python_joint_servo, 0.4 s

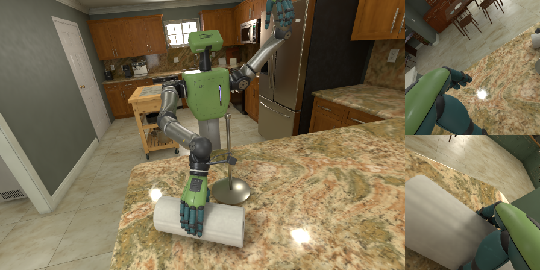R joints 78 12 -65 35 36 -69 53, 805 -224 986, 0 0 -100, 88 -48 0, 95, tips 15 -9 123, 21 102 125, 4 100 126, -13 101 123, -28 100 104. L joints 160 42 -100 83 111 -106 44, 395 239 1523, 0 0 -100, -100 -6 0, 96, tips 15 12 123, 21 -106 124, 4 -106 125, -13 -107 122, -28 -104 102. Camera 1229 -269 1483, -89 15 -44, 22 97 -10
right.servo_j([1.356, 0.214, -1.134, 0.615, 0.629, -1.197, 0.927])
right.gripper.move(0.095)
right.move_thumb(0.015, -0.009, 0.123)
right.move_index(0.021, 0.102, 0.125)
right.move_middle(0.004, 0.100, 0.126)
right.move_ring(-0.013, 0.101, 0.123)
right.move_little(-0.028, 0.100, 0.104)
left.servo_j([2.790, 0.737, -1.748, 1.453, 1.943, -1.854, 0.769])
left.gripper.move(0.096)
left.move_thumb(0.015, 0.012, 0.123)
left.move_index(0.021, -0.106, 0.124)
left.move_middle(0.004, -0.106, 0.125)
left.move_ring(-0.013, -0.107, 0.122)
left.move_little(-0.028, -0.104, 0.102)

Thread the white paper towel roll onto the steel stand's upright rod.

right.servo_j([1.414, 0.222, -1.108, 0.635, 0.636, -1.265, 0.897])
right.gripper.move(0.080)
right.move_thumb(0.015, 0.016, 0.125)
right.move_index(0.020, 0.085, 0.129)
right.move_middle(0.004, 0.092, 0.127)
right.move_ring(-0.013, 0.098, 0.123)
right.move_little(-0.028, 0.101, 0.104)
